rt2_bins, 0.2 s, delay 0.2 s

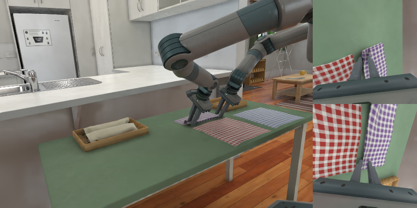R 557 74 23, 47 -2 -88, 88 -3 47, 20. L 565 278 24, 47 -2 -88, 88 -4 47, 20. Base. Camera -260 1013 413, 82 -51 -25, -54 -84 -5

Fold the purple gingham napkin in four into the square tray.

0 122 128 134 128 131 128 206 122 128 133 128 131 128 206 128 128 128
